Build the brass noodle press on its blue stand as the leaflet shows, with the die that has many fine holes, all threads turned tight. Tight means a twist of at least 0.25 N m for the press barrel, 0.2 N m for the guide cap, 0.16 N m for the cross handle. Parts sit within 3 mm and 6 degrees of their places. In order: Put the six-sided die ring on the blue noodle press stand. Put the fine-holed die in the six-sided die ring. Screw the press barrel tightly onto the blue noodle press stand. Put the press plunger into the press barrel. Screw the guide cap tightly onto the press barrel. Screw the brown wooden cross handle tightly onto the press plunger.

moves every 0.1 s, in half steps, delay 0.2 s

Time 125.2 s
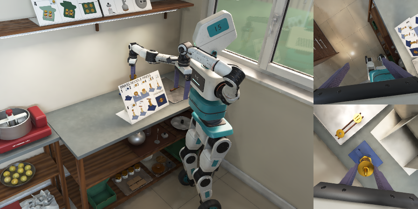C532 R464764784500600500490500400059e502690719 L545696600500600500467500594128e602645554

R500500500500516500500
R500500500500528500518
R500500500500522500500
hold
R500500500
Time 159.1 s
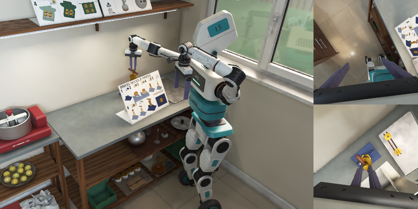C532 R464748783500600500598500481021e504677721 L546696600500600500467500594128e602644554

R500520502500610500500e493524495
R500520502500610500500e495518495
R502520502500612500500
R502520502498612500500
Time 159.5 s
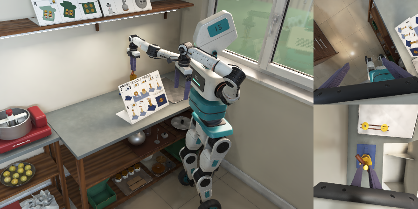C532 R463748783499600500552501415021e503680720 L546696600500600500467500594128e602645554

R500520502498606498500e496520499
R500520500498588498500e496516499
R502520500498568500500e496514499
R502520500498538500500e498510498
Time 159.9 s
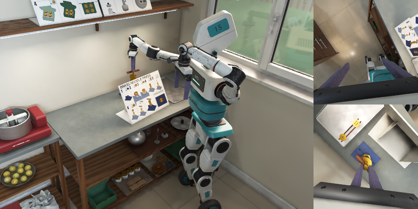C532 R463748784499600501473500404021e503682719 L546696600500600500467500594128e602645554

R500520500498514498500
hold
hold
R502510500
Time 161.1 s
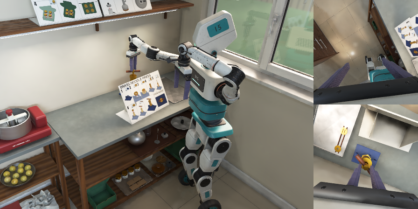C532 R464748784500600500444500417033e503683719 L545696601500600500467500594128e602645554

R500496500500446500500
R500500500500418500500e504484501
R500502500500396500500
R500500500500386500500
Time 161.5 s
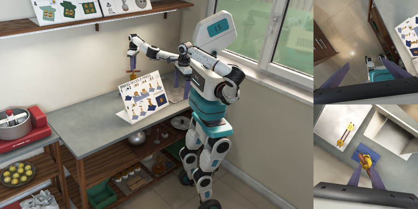C532 R464747784500600501470500405033e503682719 L545696600500600500467500594128e602645554

R500500500500384500500e504488503
R498500500500384500500
R500500500500384500500e505484505
R500500500500384500500
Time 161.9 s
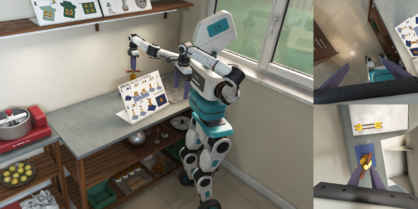C532 R464746784500600500553500415033e504679720 L545696600500600500467500594128e602645554

R500500500500386500500e505484505
R500500500500386500500
R500500500500384500500e507480507
R502502500500384500500
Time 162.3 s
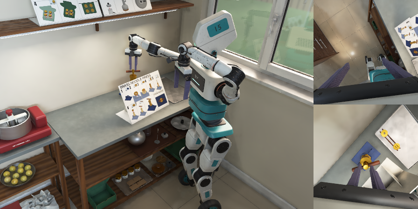C532 R463747784499600500599500487033e505676721 L545696600500600500467500594128e602645554

R500500500500386500500
R500500500500386500500e507484507
R500500500500384500500e510476510
R500500500502384500500
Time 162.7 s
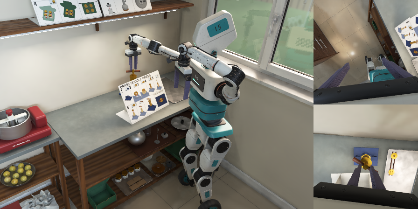C532 R464747784500600499573500568033e506672722 L545696601500600500467500594128e602645554

R500500500502384500500e509480508
R500500500500386500500
R500500502500386500500e512480514
R500500500500384500500
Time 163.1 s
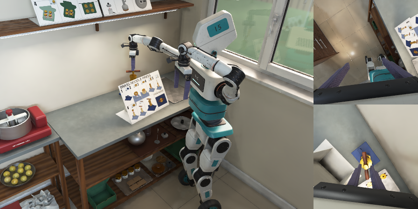C532 R464747784500600500494500600033e508668724 L545696600500600500467500594128e602645554

R500498500500384500500e512478514
R500500500500386500500
R500500500500386500500
R500500500500384500500
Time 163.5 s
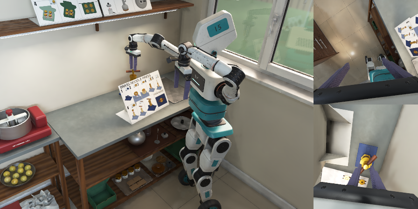C532 R464746784501600500419501559033e510663728 L545696600500600500467500594128e602645554

R498500500500388502500
R500500500500408502500
R500500500500432500500
R500506500500462500500
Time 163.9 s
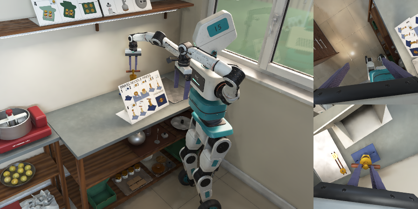C532 R464747784500600500402500479033e513660730 L545696600500600500467500594128e602644554

R500512500500488500467
hold
hold
R500500500
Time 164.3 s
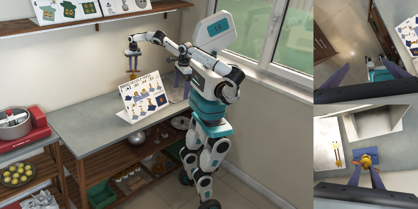C532 R464748784501600500410501456033e513659732 L545696600500600500467500594128e602644554

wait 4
R500504500
R500508500
R500514500500512500500
R500520500500534500500
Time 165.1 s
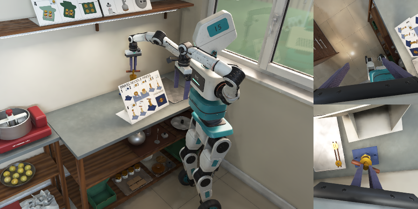C532 R464748784500600500410500456021e513659732 L545696600500600500467500594128e602644554

R500526500500560500500
R500532500498580500500
R500536500498590500500
R500540500498594500500
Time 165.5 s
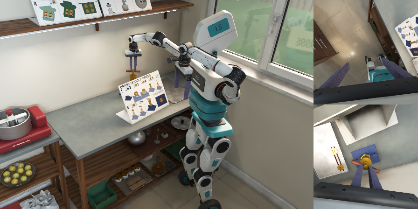C532 R464748784500600501402500480021e512661729 L546696600500600500467500594128e602644554

R500540500496594499500
R500542500496594499500
R500542500496594497500
R500544500496594497500
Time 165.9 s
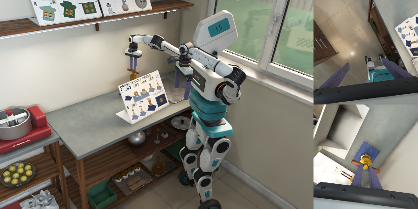C532 R464748784499600501411499546021e509666726 L546696600500600500467500594128e602644554

R500544500498594498500
R500542500496596497500
R500544500496596497500
R500544500496594497500
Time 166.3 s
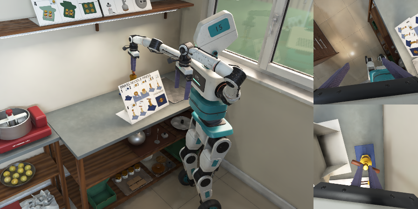C532 R464748784499600501462499592021e506671723 L546696600500600500467499594128e602644554

R500544500496594497500
R500544500496594497500
R500544500494594497500
R500544500494594497500
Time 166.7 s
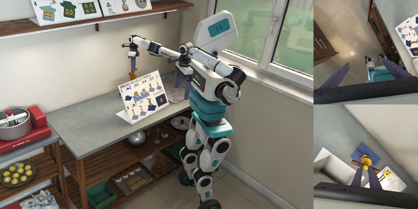C532 R464748784499600501531499595021e505675721 L546696600500600500467499594128e602644554

R500544502494594497500
R500544502494594499500
R500544502496594499500
R500544502496594497500
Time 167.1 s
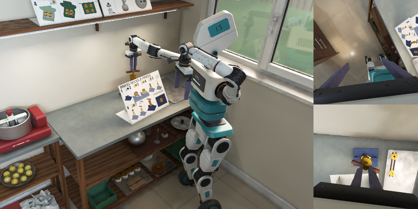C532 R464748784499600501585500552021e503680720 L546696600500600500467499594128e602644554

R500544502497594495500
R500544502497594495500
R502544500494594497500
R502544502494594497500
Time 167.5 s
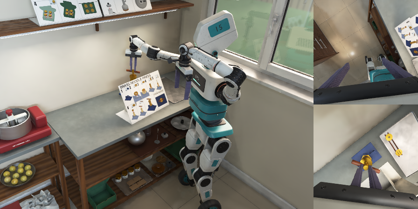C532 R463749784498600501599502484021e503683719 L546696600500600500467499594128e602644554

R500544502495594495500
R500544502498594498500
R500544502500594498500
R500544502498594498500
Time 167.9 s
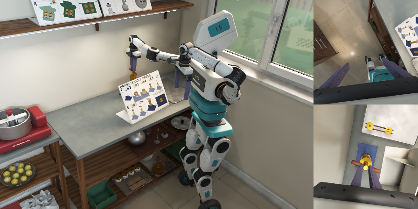C532 R464749783499600500565501424021e502686720 L546696600500600500467500594128e602644554

R500542502498594498500
R500544502498586498500
R500544500498574498500
R500544500497568495500
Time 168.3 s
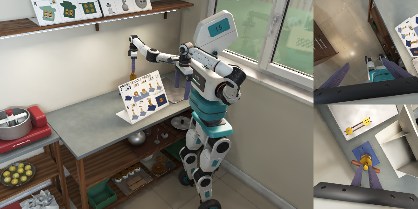C532 R464749784498600501502501400021e502688719 L546696600500600500467500594128e602644554

R500546500497564495500
R500546500496542497500
hold
hold
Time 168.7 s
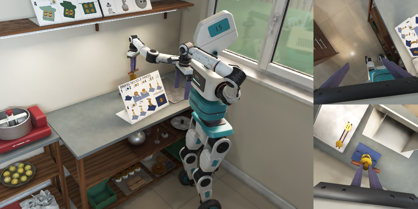C532 R464749784498600502452501412021e501690719 L546696600500600500467499594128e602644554

R500522500
R500504500497504495523
R500500500
hold
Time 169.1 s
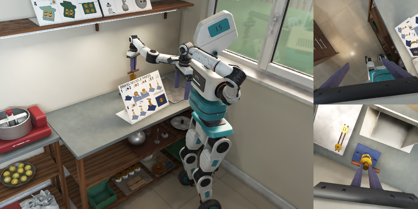C532 R464749784498600502447501415021e501690718 L546696600500600500467500594128e602645554

hold
R500498500
R500484500
R502466498e504474503
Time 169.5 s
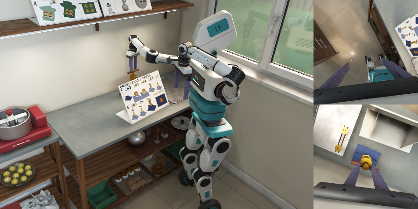C532 R464749784500600501446501416044e502690719 L546696600500600500467500594128e602644554

R516452491
R534446479500500500516
R559464465
R577486456
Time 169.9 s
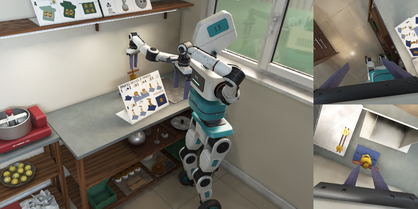C532 R465742783500600501446501416044e502685718 L545696601500600500467500594128e602645554

R577498456
R567500463
R549502474e508498467
R534502481498500498500e505496481
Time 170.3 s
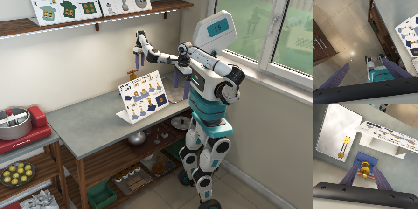C532 R480737775499600501446500416060e504684704 L545696600500600500467500594128e602645554

R518502491e504496490
hold
hold
hold
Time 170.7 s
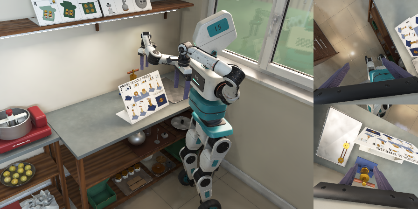C532 R488737770499600501446500416060e506683698 L545696600500600500467500594128e602645554

hold
hold
hold
hold
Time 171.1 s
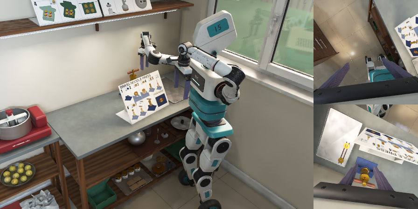C532 R488737770500600500446500416060e506683699 L545696601500600500467500594128e602645554

hold
hold
hold
hold
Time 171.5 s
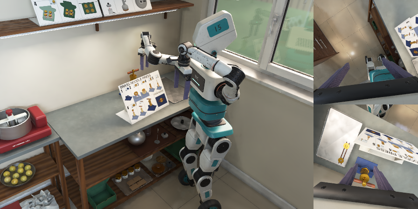C532 R488737770500600500446500416060e506683699 L545696601500600500467500594128e602645554

hold
hold
hold
hold
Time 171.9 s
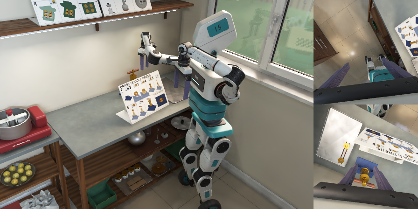C532 R488737770500600500446500416060e506683699 L545696600500600500467500594128e602645554

done
